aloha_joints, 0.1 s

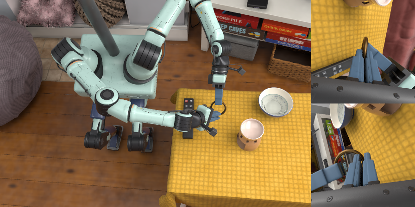R joints -40 89 54 51 142 -51 8, 111 472 583, -50 58 -64, 65 -25 -72, 8. L joints -16 -71 -72 135 136 -32 35, 63 479 616, 67 1 -74, 74 -12 66, 7. Torso joints 40. Camera 814 410 1893, -49 -13 -86, -11 99 -9
[-0.281, -1.242, -1.250, 2.354, 2.372, -0.567, 0.619, 0.08, -0.702, 1.559, 0.946, 0.882, 2.485, -0.888, 0.148, 0.08, 0.040]

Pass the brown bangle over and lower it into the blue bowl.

[-0.281, -1.244, -1.250, 2.354, 2.372, -0.567, 0.618, 0.00, -0.702, 1.559, 0.946, 0.882, 2.485, -0.889, 0.148, 0.27, 0.040]
